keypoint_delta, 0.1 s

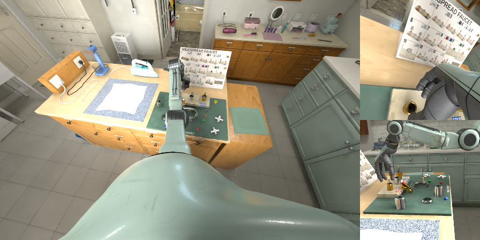R 4 654 721, -13 98 -15, 63 20 75, 51, tips 19 19 150, 30 95 152, 8 83 147, -13 48 80. Camera 762, 0 83 56, 100 0 0

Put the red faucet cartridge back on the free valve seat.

R500500500485495482515505518t501470498i492528498m499470449r500500500
